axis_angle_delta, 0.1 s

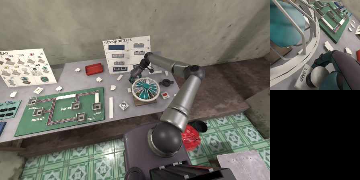R 576 16 877, 0 1 -100, -22 98 1, 53, tips 15 12 124, 24 80 125, 6 81 125, -10 41 58, -21 40 52. Base. Camera 12 138 1608, 54 -11 -84, -20 -98 0

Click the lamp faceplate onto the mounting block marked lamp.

position: -3.1 6.5 2.7; rotation: 0.47 -0.25 -0.85 3.0; gripper: 3.8; thumb: 0.1 1.4 -0.2; index: 0.0 -0.8 -0.1; middle: 0.0 -0.7 -0.1; ring: -0.1 0.1 -0.1; little: 0.0 0.0 0.0
base: 0.0 0.0 0.0
